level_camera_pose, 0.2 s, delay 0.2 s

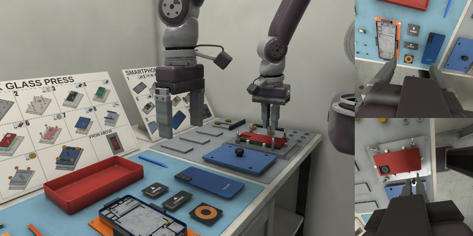R 275 224 744, 8 99 11, 77 1 -64, 15. L 4 148 502, -1 100 1, 65 0 76, 88. Base. Camera 322, -1 25 97, 100 4 0
R569556436508599511577501436015 L501537376499600501565500576088 B500500500

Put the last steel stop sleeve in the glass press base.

R570556433508599510576501435009
